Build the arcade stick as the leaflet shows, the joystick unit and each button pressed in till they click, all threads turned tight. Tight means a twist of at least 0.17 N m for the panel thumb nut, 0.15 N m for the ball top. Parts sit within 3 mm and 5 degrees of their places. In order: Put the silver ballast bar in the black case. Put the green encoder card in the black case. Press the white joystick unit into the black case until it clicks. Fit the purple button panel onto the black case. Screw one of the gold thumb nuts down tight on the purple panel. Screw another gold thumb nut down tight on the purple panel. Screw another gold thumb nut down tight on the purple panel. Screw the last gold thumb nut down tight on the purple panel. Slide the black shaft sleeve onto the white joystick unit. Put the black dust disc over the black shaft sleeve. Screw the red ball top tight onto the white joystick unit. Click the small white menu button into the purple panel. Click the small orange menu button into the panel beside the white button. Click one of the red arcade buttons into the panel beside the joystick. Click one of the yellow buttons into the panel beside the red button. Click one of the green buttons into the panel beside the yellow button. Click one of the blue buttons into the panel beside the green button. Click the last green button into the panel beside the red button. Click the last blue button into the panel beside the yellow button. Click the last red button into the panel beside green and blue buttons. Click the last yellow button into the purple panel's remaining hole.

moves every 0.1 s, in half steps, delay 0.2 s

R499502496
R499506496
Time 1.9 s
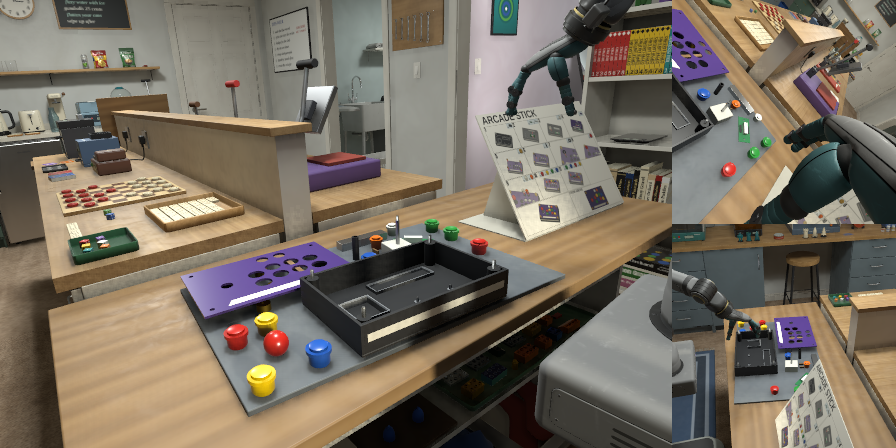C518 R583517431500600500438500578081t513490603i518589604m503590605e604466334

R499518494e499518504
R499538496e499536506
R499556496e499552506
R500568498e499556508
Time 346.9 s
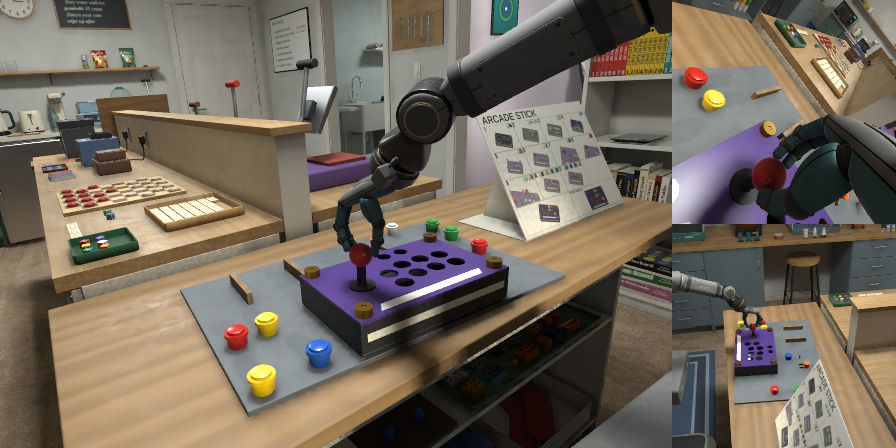C518 R507558396501600499425501566032t512517604i520562605m505562605e589485340

R499500504501406504500
R501500504499398504500
R500500502499388504500
R500500502498374502500
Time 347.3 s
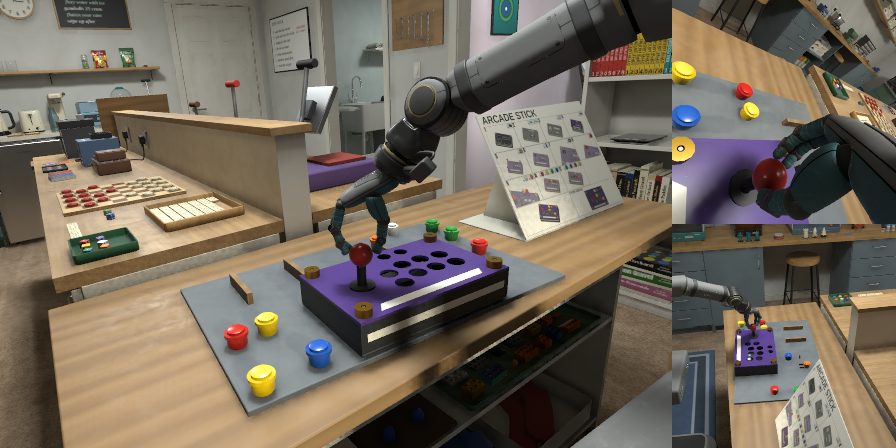C518 R506558396501600500401501516032t512517604i520562605m505562605e592487351

R500500502500366502500
R501502504500360502500
R503504504500362500500t500502501i500498501m500497500
R503506504500378500500t500504501i500496501m500495500
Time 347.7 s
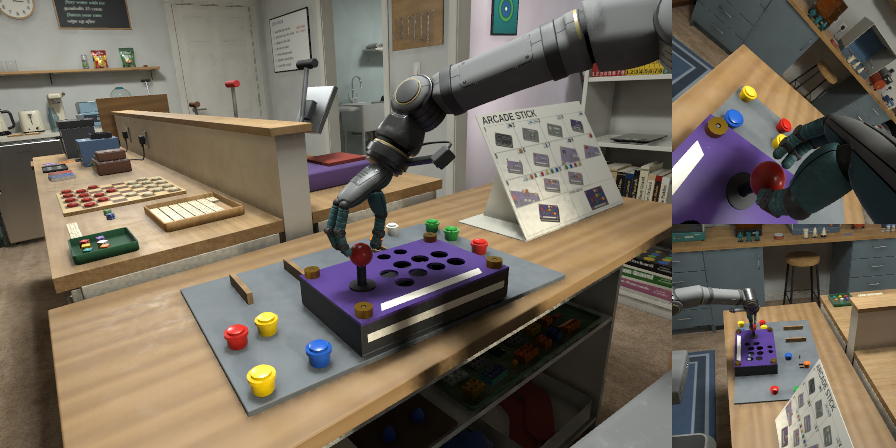C518 R506557396500600500410500457032t512517604i520562605m505562605e592495364

R504508501500400498500i500495500m500495500
R504506501500434498500t500506500i500493500m500495500
R502506500t500502499i500498499m500499499
Rt500507498i499496499m500498499
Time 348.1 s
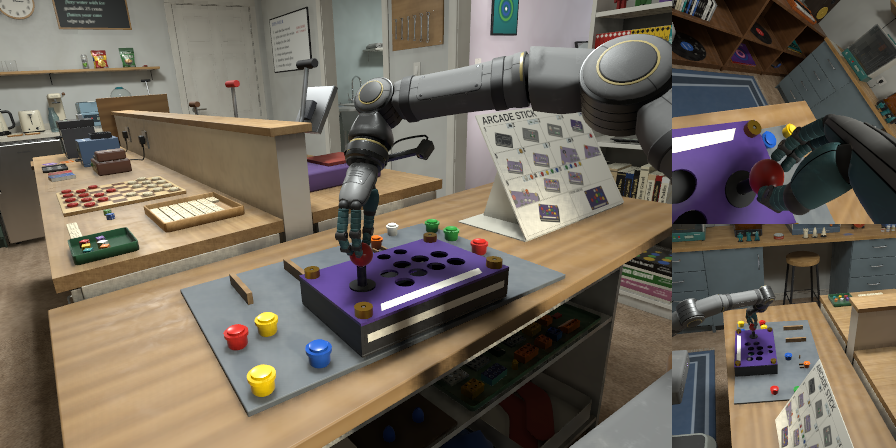C518 R506557396499600500458499409024t513520605i520558606m505557605e580511378

Rt501508498m500498499
R502508500500510500500m500497499
R502512500500526500500i500496499
R502512500500550500500
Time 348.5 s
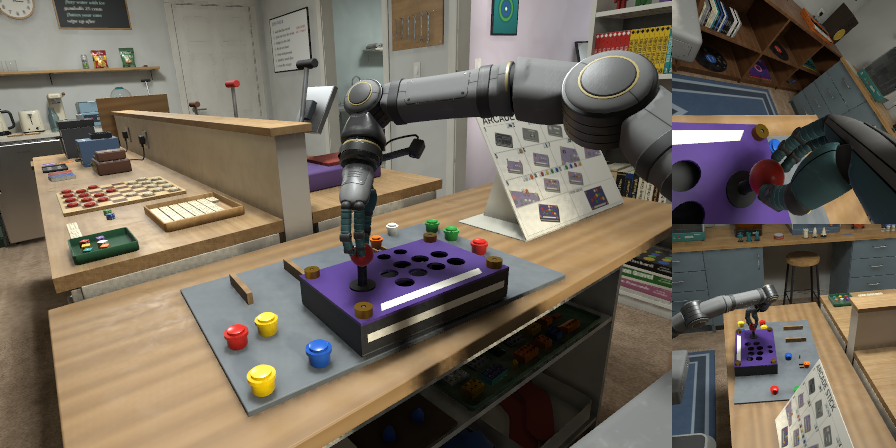C518 R506558396500600500462499407023t513521604i520557605m505557605e578513378

R502510502500574498500
R500510502500602498500
R502510500500624498500
R502510500500638500500
